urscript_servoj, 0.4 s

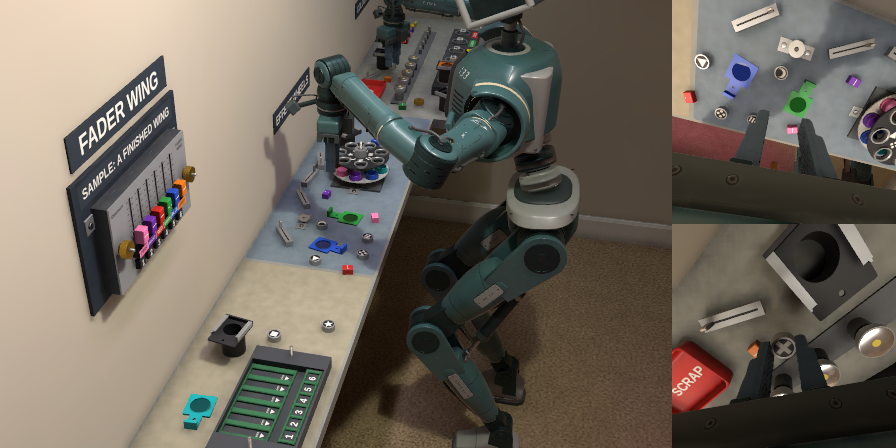R joints 100 85 -95 85 -89 95 -150, 397 -553 911, 0 0 -100, -50 -87 0, 24. L joints 122 75 -98 113 -73 107 -137, 365 356 1024, 0 0 -100, 6 -100 0, 32. Torso joints 313. Base. Camera -32 1954 1885, 20 -83 -53, -97 -24 0
servoj([1.7388, 1.4799, -1.6580, 1.4890, -1.5617, 1.6520, -2.6114]) # right
rq_move(199) # right
servoj([2.1259, 1.3156, -1.7155, 1.9770, -1.2786, 1.8720, -2.3852]) # left
rq_move(180) # left
set_torso([0.313])
set_base([0.000, 0.000, 0.0000])

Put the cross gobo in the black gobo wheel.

servoj([1.8230, 1.4364, -1.5422, 1.5964, -1.5280, 1.8505, -2.4544]) # right
rq_move(221) # right
rq_move(181) # left
set_base([0.000, 0.000, 0.0001])
